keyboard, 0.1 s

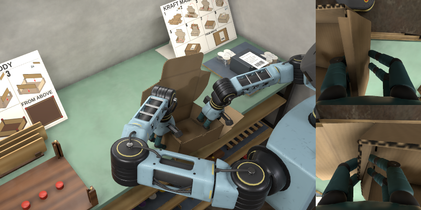R 193 983 938, -18 96 21, -77 -1 -64, 0, tips 19 -6 130, 19 6 129, -19 3 130, -19 -9 131. L 15 930 788, 0 100 0, -76 0 -65, 5, tips 19 6 126, 19 -15 128, -19 -15 128, -19 6 130. Base. Camera 1808, 0 69 73, 100 0 0

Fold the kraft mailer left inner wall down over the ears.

L> x5 index 0 3 -2 middle 0 2 -1
